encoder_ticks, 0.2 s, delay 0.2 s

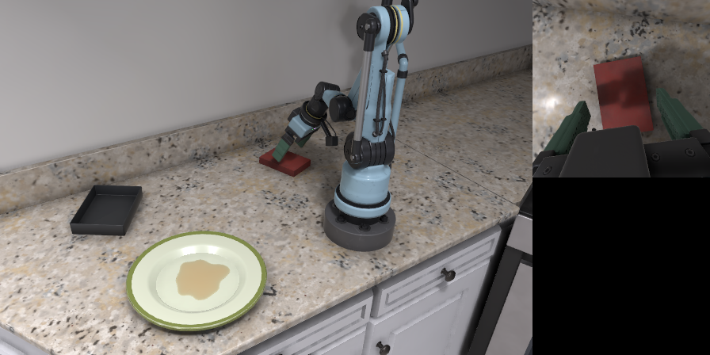R joints 60 1 150 18 67 -39, 207 -243 57, 44 -20 -88, -43 -90 0, 94. Camera 16 906 682, 18 -83 -53, -97 -22 1
2734,2055,3751,2249,2807,1607,94

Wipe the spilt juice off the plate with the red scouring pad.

2711,2235,3906,2237,2805,1633,86
